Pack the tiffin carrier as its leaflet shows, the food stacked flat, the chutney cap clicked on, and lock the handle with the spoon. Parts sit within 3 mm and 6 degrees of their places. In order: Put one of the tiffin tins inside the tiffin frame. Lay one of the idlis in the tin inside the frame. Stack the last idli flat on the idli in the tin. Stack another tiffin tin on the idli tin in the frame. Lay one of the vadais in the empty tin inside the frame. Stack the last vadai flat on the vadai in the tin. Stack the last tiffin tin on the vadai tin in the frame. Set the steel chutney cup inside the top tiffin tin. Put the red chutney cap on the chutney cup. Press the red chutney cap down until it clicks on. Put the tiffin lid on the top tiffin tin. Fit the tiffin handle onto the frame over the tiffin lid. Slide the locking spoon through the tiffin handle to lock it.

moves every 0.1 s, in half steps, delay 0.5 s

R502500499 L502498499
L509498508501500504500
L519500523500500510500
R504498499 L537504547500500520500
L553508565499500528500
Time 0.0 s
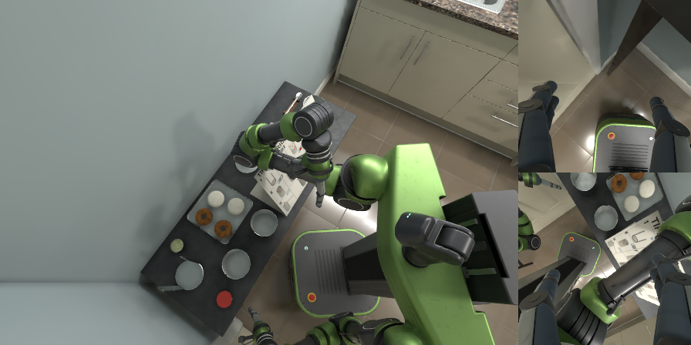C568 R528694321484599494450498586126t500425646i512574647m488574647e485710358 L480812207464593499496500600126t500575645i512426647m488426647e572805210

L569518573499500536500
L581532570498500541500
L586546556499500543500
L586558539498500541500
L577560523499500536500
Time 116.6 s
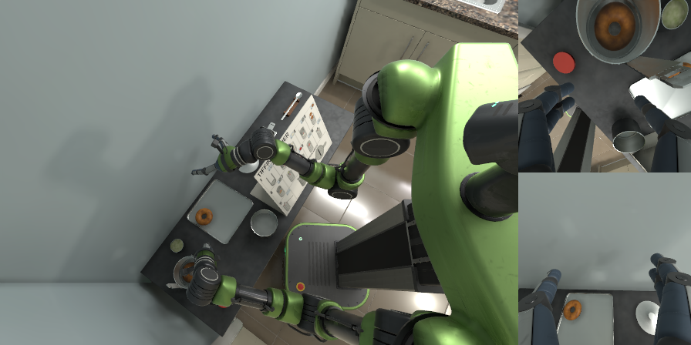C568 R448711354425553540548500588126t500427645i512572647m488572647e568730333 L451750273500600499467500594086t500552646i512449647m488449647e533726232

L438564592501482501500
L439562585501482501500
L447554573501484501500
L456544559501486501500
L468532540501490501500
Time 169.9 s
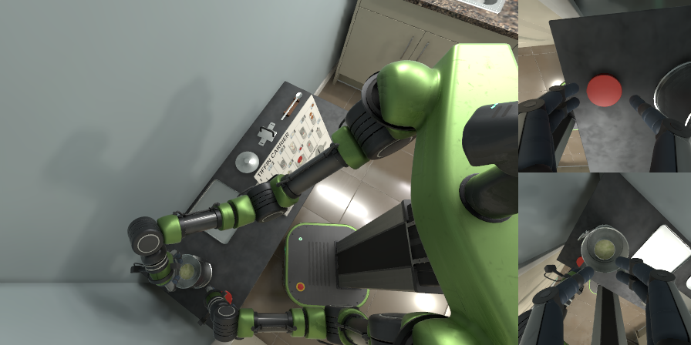C568 R427723261501600500487500599030t500476645i512524647m488524647e500699308 L455783237500600500428500569072t500545646i512456646m488456647e554730223

Lt500496500i500504500m500504500
Lt500488500i500512500m500512500
Li500512500m500512500
Lt500488500i500512500m500512500
Lt500498499i500501500m500501500
Lt500495498i500502499m500503499
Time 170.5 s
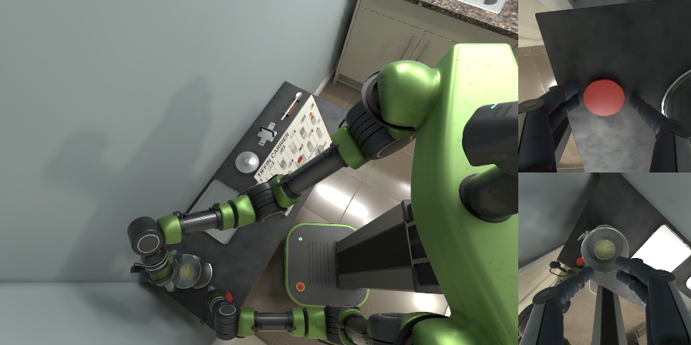C568 R427723261501600500487500599030t500476645i512524647m488524647e500699308 L455787237500600500428500569071t500544646i512457646m488457647e554730223

Lt500491498i500504499m500506499
hold
Lt500491499i500507499m500509499
hold
hold
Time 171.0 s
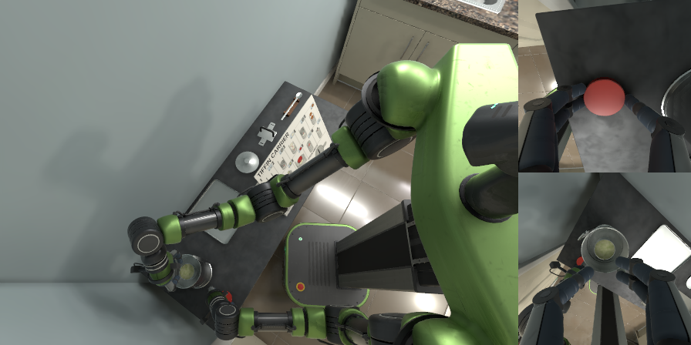C568 R427723261501600500487500599030t500476645i512524647m488524647e500699308 L455787237500600500428500569055t500537646i512465647m488464647e554730223

R521498511500500506500 L501482501
R540498523501502510500 L503464500
R570504539499504517500 L507438502
R591512552499506523500 L517422501
R608526562499508525500 L540428499
R613538565499510528500 L560448497
R610552562499510528500 L570474496
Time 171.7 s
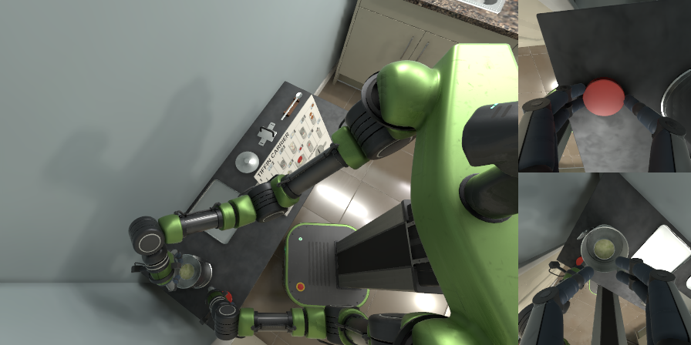C568 R430723263498600500488500599030t500476645i512524647m488524647e503702309 L455785237500600500428500569053t500535645i512465646m488465647e554730223

R608560559500510530500 L562488497
R604568557502508528500 L547496498
R601572557500508527500 L531500499
R601574557499508528500 L517500498
R599572556499510528500
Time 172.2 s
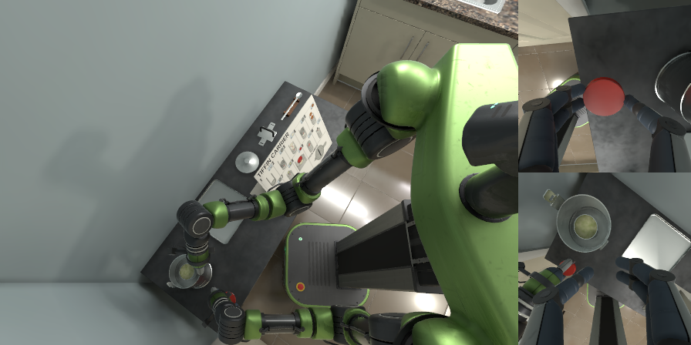C568 R453730276477597499494499600030t500476645i512524647m488524647e529721318 L465772236500600500428500569053t500535645i512465646m488465647e561730223

R598568554499510528500
R592564551500508527500
R581556545499506523500 L501498501
R566546537501506518500
R547534528501504513500
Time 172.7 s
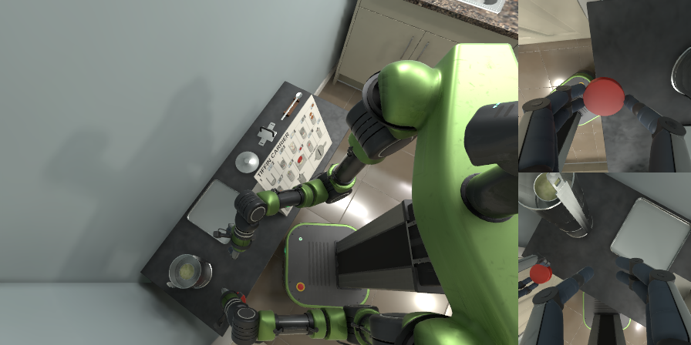C568 R474745288457590501501499600030t500476645i512524647m488524647e567730333 L470772236500600500428500569053t500535645i512465646m488465647e568730223

R532522517501504510500
R517512509
hold
hold
hold
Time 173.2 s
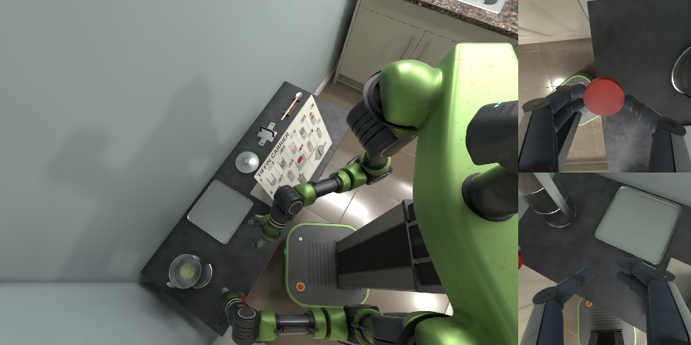C568 R488756296444583503506500600030t500476645i512524647m488524647e597724347 L470772236500600500428500569053t500535645i512465646m488465647e567730223

hold
hold
R501500499
hold
R502500496
hold
R501500499
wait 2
R503496500 L501496499
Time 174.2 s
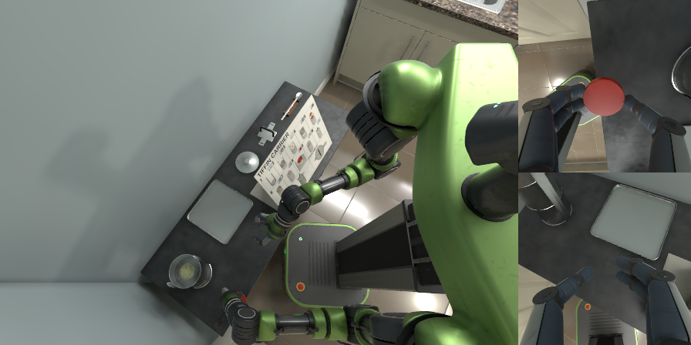C568 R490757297443582504507500600030t500476645i512524647m488524647e600723349 L470772236500600500428500569053t500535645i512465646m488465647e568730223

R503488500e501488499 L501488499e500488500
R500474500e500474497 L501474499e500474500
R500458500e500458497 L501460501e500458500
R500446500e499452499 L501446501e500450500
R503434500e499448499 L503436500e500448500
R503438500e499448499 L501436499e500448500
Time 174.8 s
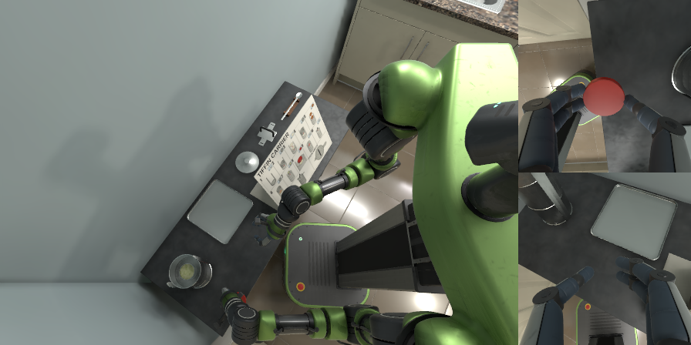C568 R490757297443582504507500600030t500476645i512524647m488524647e600722349 L470771236500600500428500569053t500535645i512465646m488465647e567730223

R503442500e500448500 L501442499e500448500
R501448499e500448500 L500448500e500448500
R501448499e500448500 L501448501e500448500
R501448499e500448500 L501446501e500448500
R503448500e501448499 L503446500e500448500
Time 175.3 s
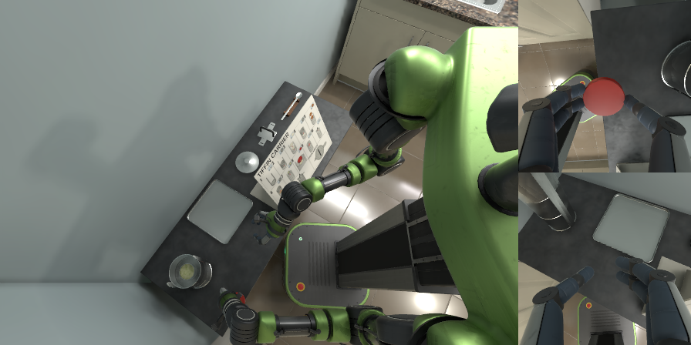C568 R490745297443582504507500600030t500476645i512524647m488524647e600712349 L470760236500600500428500569053t500535645i512465646m488465647e567720223

R503448500e501448499 L501446499e500448500
R501448501e501448499 L501448499e500448500
R500450500e500448497 L501450499e500448500
R500448500e500448497 L503450500e500448500
R501448499e500448500 L503448500e500448500
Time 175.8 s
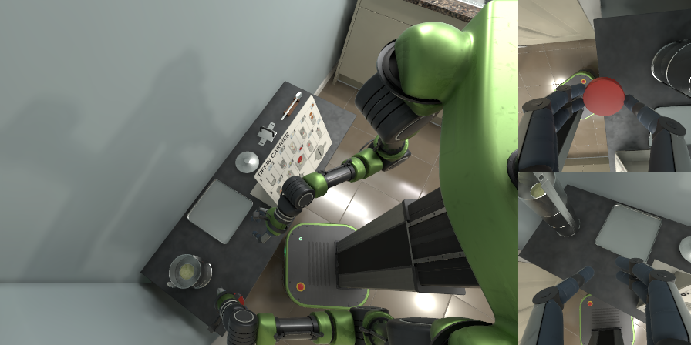C568 R490733297443582504507500600030t500476645i512524647m488524647e600701349 L470747236500600500428500569053t500535645i512465646m488465647e567709223

R503446500e501448499 L501448501e500448500
R503452500e501448499 L500452500e500448500
R503464500e503450500 L500464500e503450500
R503480500e503466500 L501478499e503466500
hold
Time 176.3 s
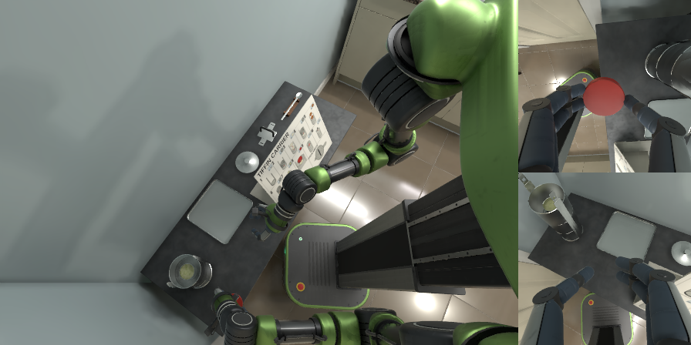C568 R489722297443582504507500600030t500476645i512524647m488524647e600690349 L470736236500600500428500569053t500535645i512465646m488465647e567697223

hold
hold
R500496500 L490502504500506500500
L476506506500512500500
L454514512501522501500
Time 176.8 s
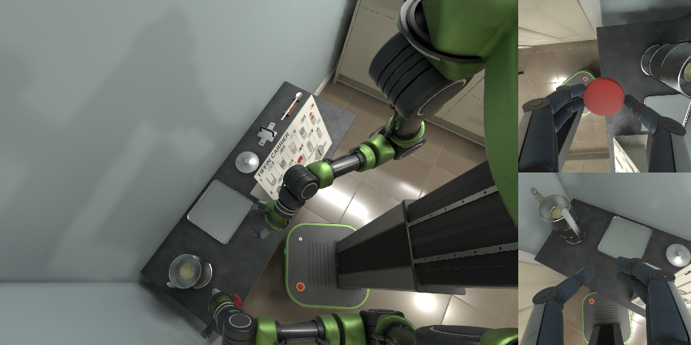C568 R490716297443582504507500600030t500476645i512524647m488524647e600681349 L470731236500600500428500569053t500535645i512465646m488465647e568688223

L438518516501528501500
L431522517501532501500
L431522517500532500500
L441518516500528500500
L451514512500524500500
L467508508501516501500
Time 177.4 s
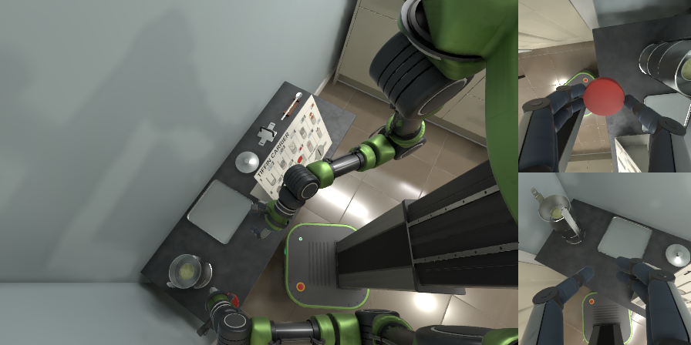C568 R490716297443582504507500600030t500476645i512524647m488524647e600681349 L463733238500600500436500577053t500535645i512465646m488465647e560689223

L480506505501510501500
L491502502501506501500
hold
hold
hold
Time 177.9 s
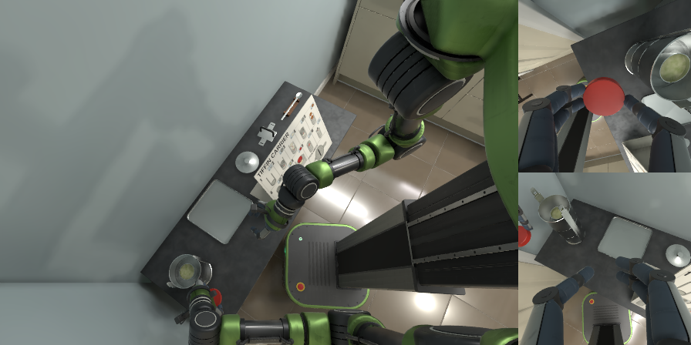C568 R489716297443582504507500600030t500476645i512524647m488524647e600681349 L451737240500600500451500587053t500535645i512465646m488465647e545688223

hold
L488500514
L472500528
L448500550
L430498566
L420498576497498500500
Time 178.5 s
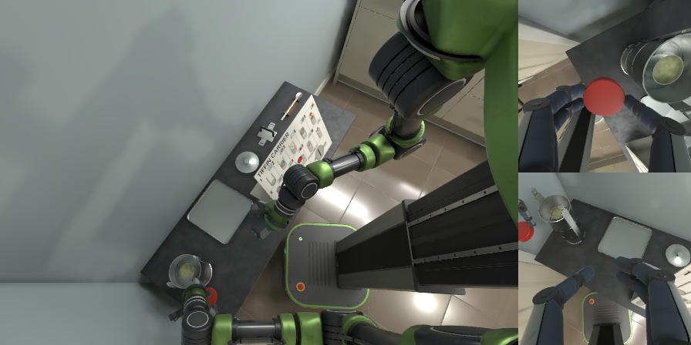C568 R489716297443582504507500600030t500476645i512524647m488524647e600681349 L449737241500600501455499589053t500535645i512465646m488465647e544688223

L420500576
L433504563
L451510550
L473518530
L488524514
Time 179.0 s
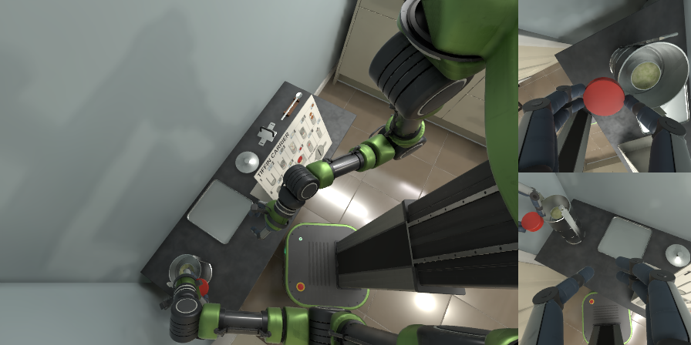C568 R489716297443582504507500600030t500476645i512524647m488524647e600681349 L436738253500600500454501589053t500535645i512465646m488465647e532685226

L500528503
L500524500
L501514499
hold
hold
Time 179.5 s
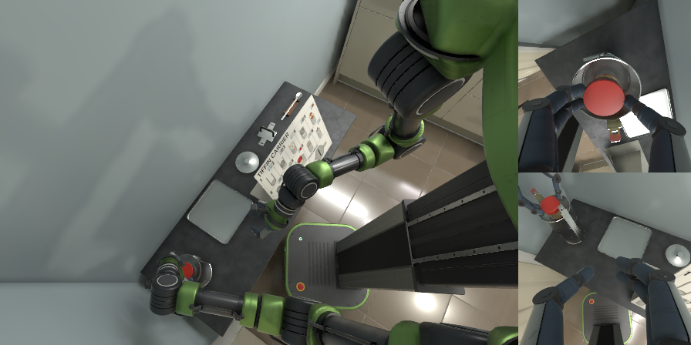C568 R489716297443582504507500600030t500476645i512524647m488524647e600681349 L427742261500600499454501589053t500535645i512465646m488465647e520680230

hold
hold
Lt500496500i500504500m500505499
Lt500501500i500501500m500501500
Lt500501500i500498500m500498500
Lt500502500i500497500m500497500
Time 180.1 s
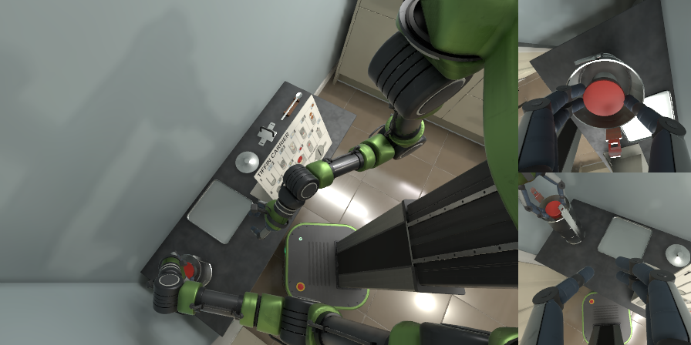C568 R489716297443582504507500600030t500476645i512524647m488524647e600681349 L427744261500600499454501589053t500535645i512465646m488465647e520680230

Lt500502500i500496500m500496500
hold
Lt500502500m500499500
hold
hold
hold
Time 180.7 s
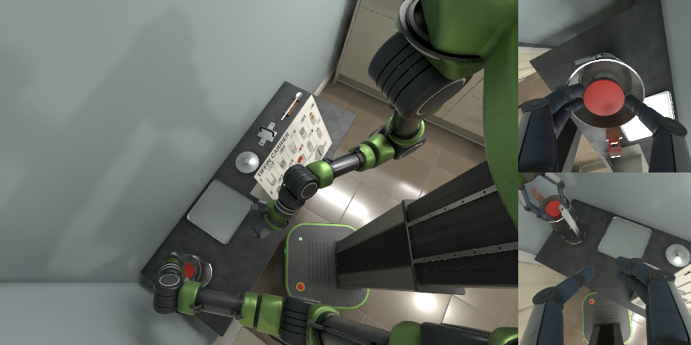C568 R489716297443582504507500600030t500476645i512524647m488524647e600681349 L427744261500600499454501589059t500538645i512463646m488462647e520680230

L503502500
L503504500
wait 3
Lt500496500i500504500m500504500
Lt500495500i500505500m500505500
Lt500495500i500505500m500505500
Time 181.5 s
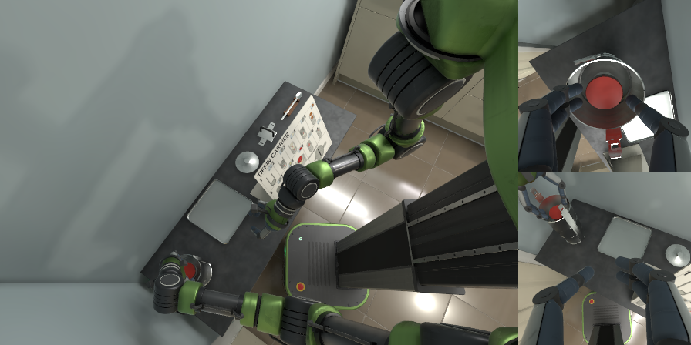C568 R489716297443582504507500600030t500476645i512524647m488524647e600681349 L427745261500600499454501589062t500540645i512461646m488461647e520680230

Lt500495500i500505500m500505500
Lt500495500i500505500m500505500
Lt500495500i500505500m500505500
Lt500495500i500505500m500506500
Lt500495500i500505500m500506500
Lt500495500i500505500m500506500
Lt500495500i500505500m500506500
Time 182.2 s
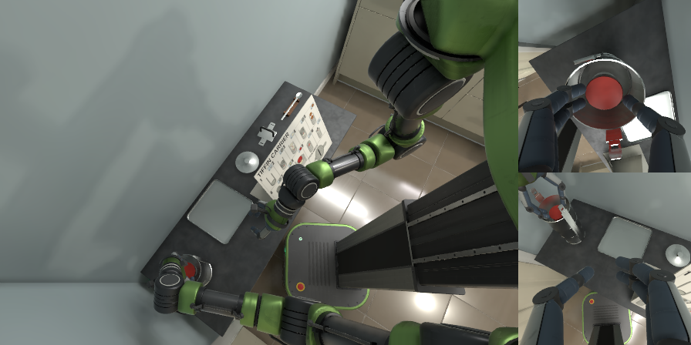C568 R489716297443582504507500600030t500476645i512524647m488524647e600681349 L427745261500600499454501589048t500533646i512468647m488468647e520680230

Lt500495500i500505500m500506500
Lt500495500i500505500m500506500
Lt500495500i500505500m500506500
Lt500495500i500505500m500506500
Lt500495500i500505500m500506500
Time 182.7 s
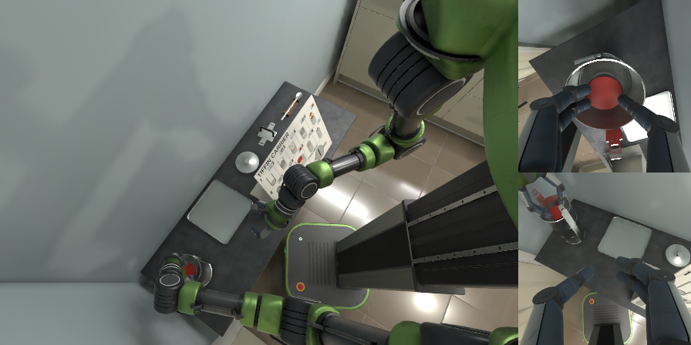C568 R489716297443582504507500600030t500476645i512524647m488524647e600681349 L427745261500600499454501589034t500526646i512474647m488475647e520680230

Lt500495500i500505500m500506500
Lt500495500i500505500m500506500
Lt500495500i500505500m500506500
Lt500495500i500505500m500506500
Lt500495500i500505500m500506500
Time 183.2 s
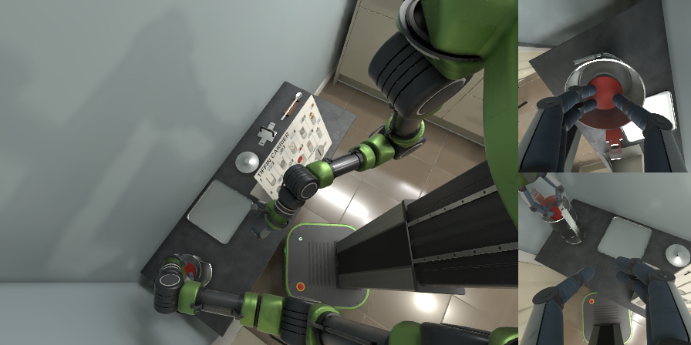C568 R489716297443582504507500600030t500476645i512524647m488524647e600681349 L427745261500600499454501589019t500519646i512481647m488484647e520680230

Lt500495500i500505500
Lt500495500i500505500
Li500505500
Lt500494497i500505498m500506497
Lt500487493i500510495m500511494
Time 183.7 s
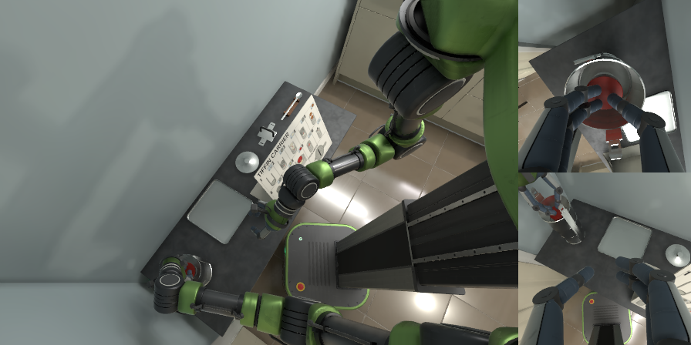C568 R489716297443582504507500600030t500476645i512524647m488524647e600681349 L427745261500600499454501589004t500511646i512488647m488492647e520680230

Lt500481488i500515492m500516491
Lt500483491i500513494m500514493
L501500499t500491496i500507497m500509496
Lt500498499i500501499m500503499
Lt500502501i500498501m500500501
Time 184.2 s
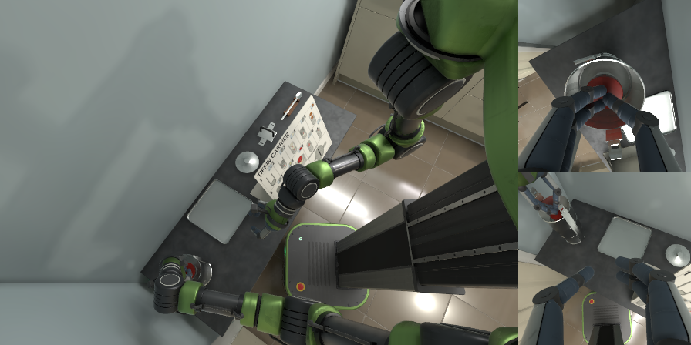C568 R489716297443582504507500600030t500476645i512524647m488524647e600681349 L427745261500600499454501589000t500504644i512496646m488497646e520680230

hold
Lm500500499
Lm500501499
hold
hold
hold
Li500501500
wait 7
L503504500
L503510500
L503512497
L503512497
L504516496
R501500499 L504522496t500490495i500507497m500508497
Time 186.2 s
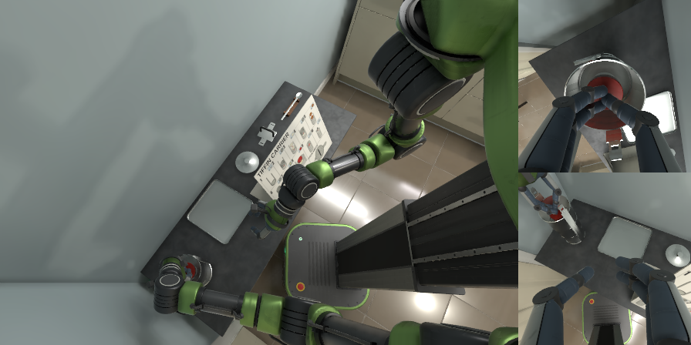C568 R489716297443582504507500600030t500476645i512524647m488524647e600681349 L427745261500600499454501589000t500504644i512495646m488496646e520680230

L504528496t500481489i500514492m500515492
L504532496t500477485i500518490m500519490
L501532499t500479487
L501534501i500516492
L501534501i500515493
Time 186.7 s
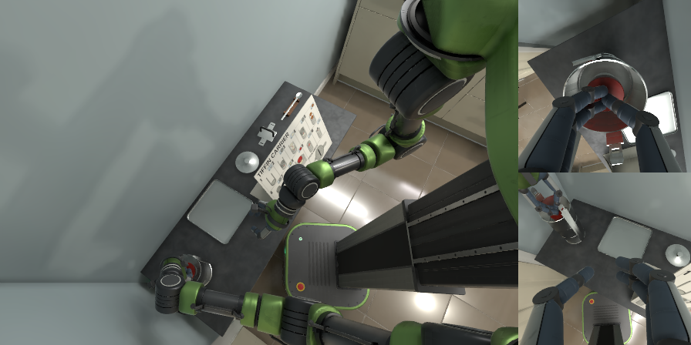C568 R490716297443582504507500600030t500476645i512524647m488524647e600681349 L428746261499600500454500589000t500504644i512496645m488497645e520680230

hold
hold
L501532501
L501518501
L501502501
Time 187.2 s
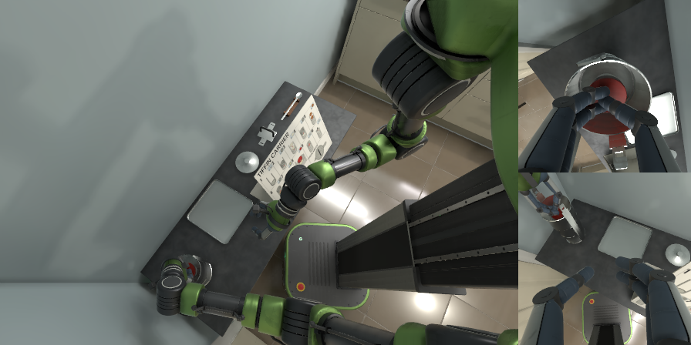C568 R491715297442582504507500600030t500476645i512524647m488524647e600681349 L428747260499600500454500589000t500500641i512498643m488499643e519680230

L501492501
L501484501
L503484500500500500500
hold
hold
hold
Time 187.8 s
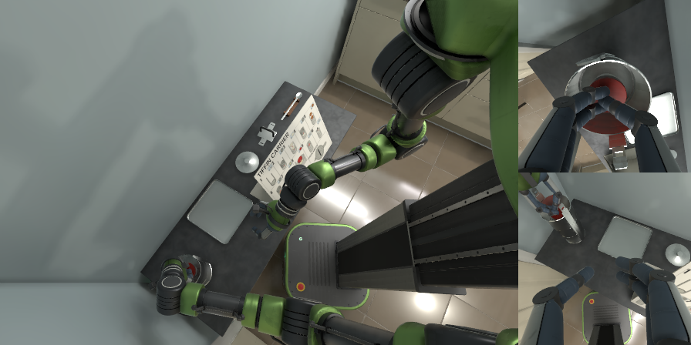C568 R490716297443582504507500600030t500476645i512524647m488524647e600681349 L428747261500600499454501589000t500500642i512498644m488499644e520681230

hold
Lt500486492i500511494m500513494
Lt500492496i500506497m500507497
R500500503t500497500i500502499m500502499 L501496501t500498499i500501500m500503499
R495496518500500497500 L503478500t500504501i500497501m500498500
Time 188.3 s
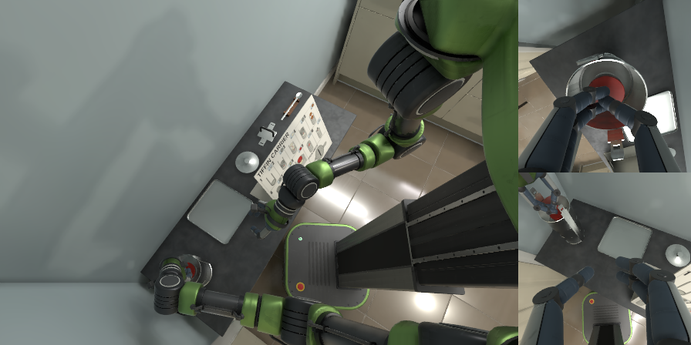C568 R490716297443582504507500600030t500476645i512524647m488524647e600681349 L428745261500600499454501589000t500500642i512498644m488500645e521681230

R485492540499500493500i500502500 L506460497500500503500i500497501m500498501
R473486571498502489500 L519448488495502513500
R462482597498504486500 L538448479490502522500
R454478615498506483500 L555454469486504532500m500499500
R452476622497506481500 L565462465483504537500
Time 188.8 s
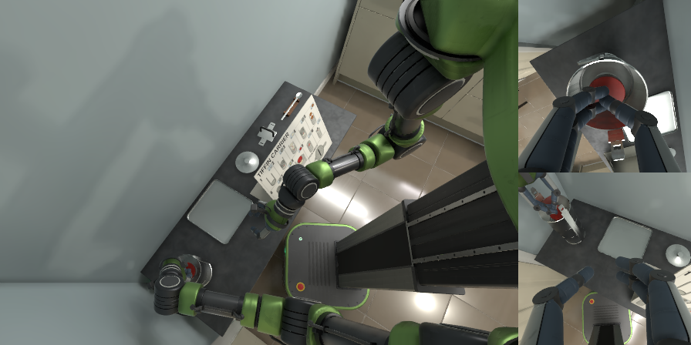C568 R489716297443582504507500600032t500475645i512524647m488524647e600681348 L428745261500600499454501589000t500502643i512497645m488498646e521681230

R450480627498506480500 L570472461483504540500t500501500
R452488628498506480500 L571478459481504542500t500502500
R459512627498506477500 L571482459481504542500
R467538622498506477500 L571486459480504540500
R484568610498508477500 L573488458480504540500m500498501
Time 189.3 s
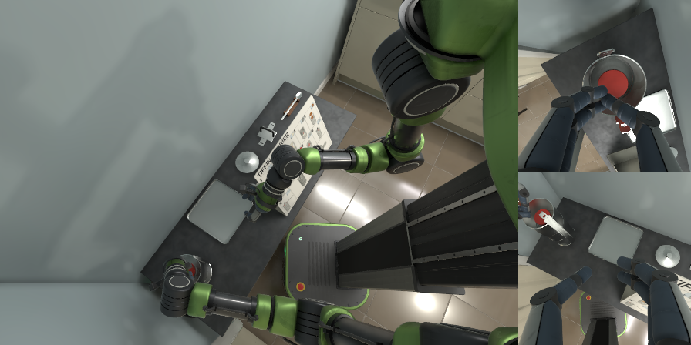C568 R482713315451587503509501600035t500473645i512526647m488525646e593685333 L434735257486599494455499590000t500504643i512495646m488497646e537686227

R494590595500508479500 L573490455481504542500i500501500
R505604582500506479500 L574490457481504542500
R506610578498506480500 L573490455481504542500
R509612575498506480500 L570490458483504540500
R506614575498506480500 L564492460483504537500
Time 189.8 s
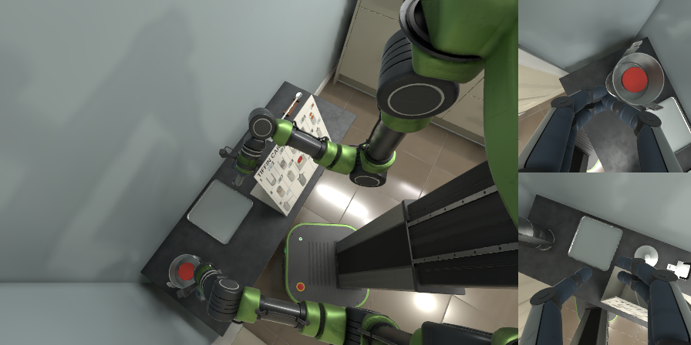C568 R473715342465594502513502599035t500473645i512526647m488525646e571689331 L448730248457588482459499591000t500505643i512495646m488497645e566689221

R506614575499506482500 L555492466484504533500
R506612575499506482500 L547494471487502528500t500500501i500501500m500501500
R508610574499506482500 L535496479491502519500
R507604570498504483500 L523498487494500514500t500499501
R506590560499504484500 L512498492t500499500
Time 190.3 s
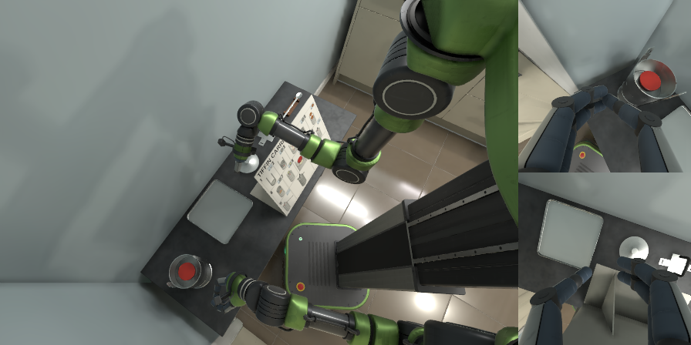C568 R474738360480598502518502598035t500473645i512526647m488525646e562689335 L462727239432568473462499592000t500506643i512495646m488496646e592683213

R505574550499504487500
R504552534499502490500 L503500497
R505534523500502494500
R505516512 Lt500499500
hold
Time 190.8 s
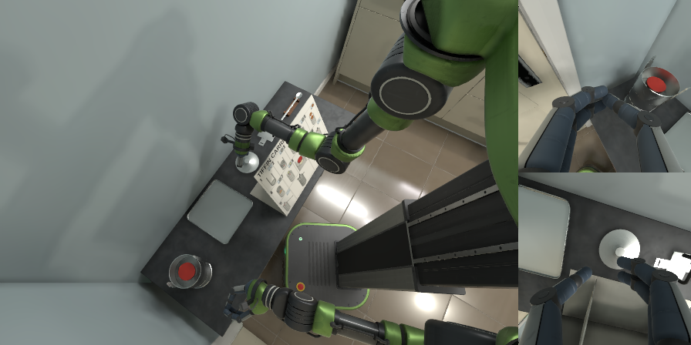C568 R475764377495600500522501598035t500473645i512526647m488525646e549687345 L470726234421553469463500593000t500505644i512495646m488496647e601678210

R503500500500500500500
Lm500502499
hold
hold
R503516497
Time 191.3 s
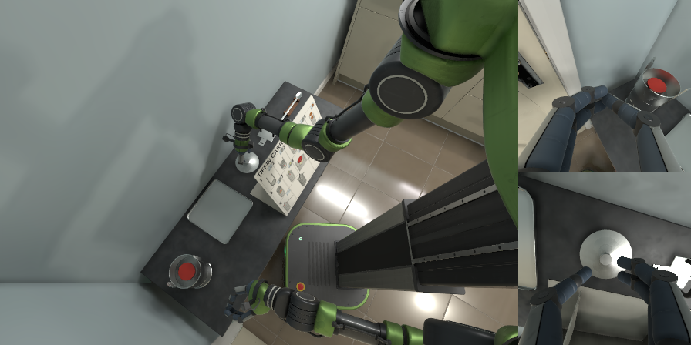C568 R476772383500600500523500597035t500473645i512526647m488525646e544685350 L470726233421553469463500593000t500505644i512495646m488496647e602678210

R504534496
R506552495 Lt500498499
R504558496
R504550499
R503536500 Lt500499500
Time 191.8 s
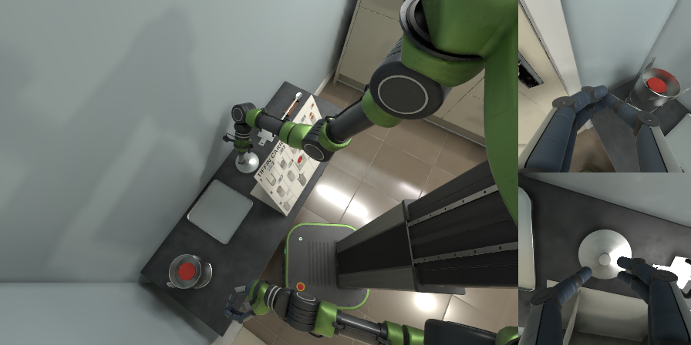C568 R476772383500600500523500597035t500473645i512526647m488525646e543684351 L470726233421553469463500593000t500505644i512495646m488496646e602678210

R503518500
hold
hold
hold
Lt500498500m500502499
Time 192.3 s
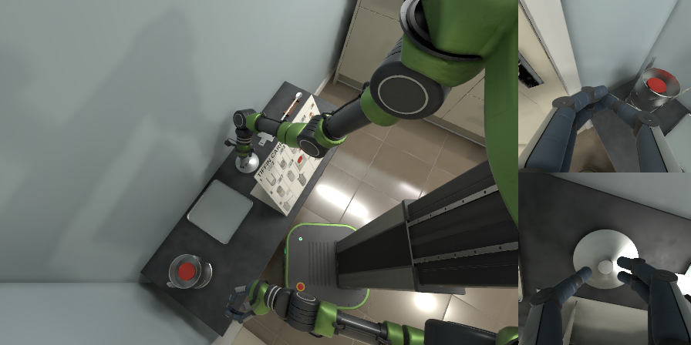C568 R476783382500600499523500597035t500473645i512526647m488525646e539682354 L470726233421553469463500593000t500505644i512495646m488496646e602678210

hold
hold
Rt500504500i500495500m500496500 Li500501499
R501498499
Rt500504500i500495500
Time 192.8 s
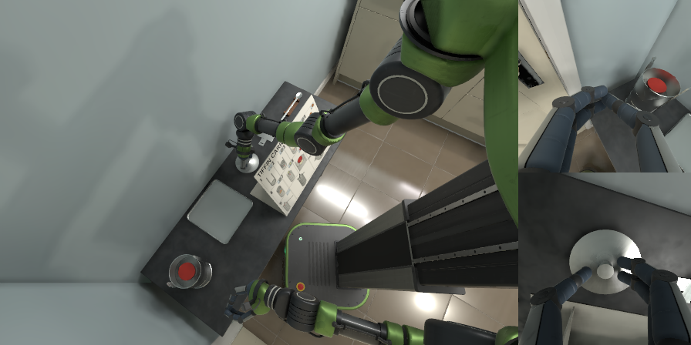C568 R477784382500600500523500597035t500473645i512526647m488525646e538682355 L470726233421553469463500593000t500504645i512495646m488496646e602678210

Rt500504500i500495500m500496500
Rt500504500i500495500m500496500
Rt500504501i500495500
Rt500504501i500495500m500496501
Rt500505500i500495500m500496501
Rt500506500i500494500m500496501
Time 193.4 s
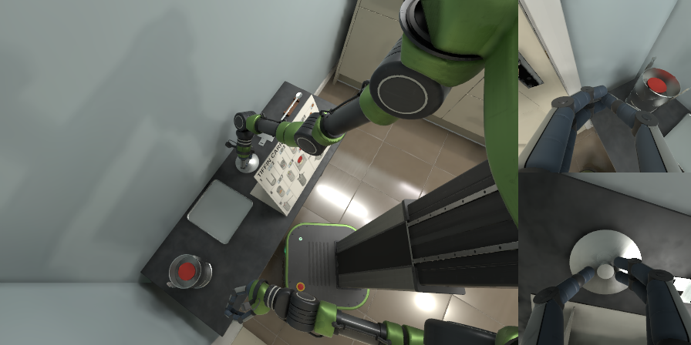C568 R476784382500600500523500597024t500478645i512519647m488521646e538682355 L470726233421553469463500593000t500504645i512495646m488496647e602678210

Rt500501500i500500499m500494500
Rt500504498i500496498m500497498
Rt500511496i500492497m500493497
Rt500514494i500490496m500491496
hold
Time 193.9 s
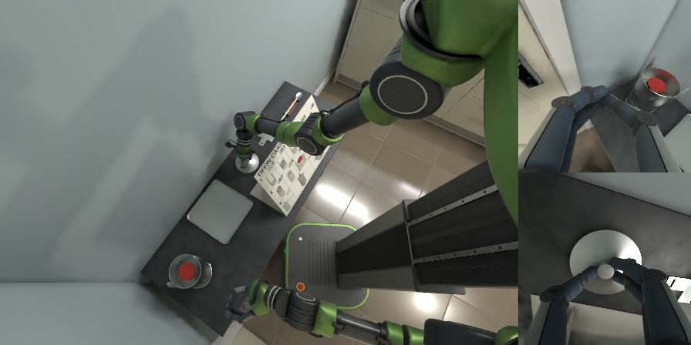C568 R476784382500600500523500597015t500483647i512514648m488516647e538682355 L470726233421553469463500593000t500504645i512495646m488496647e602678210

Rt500512495
hold
hold
hold
hold
hold
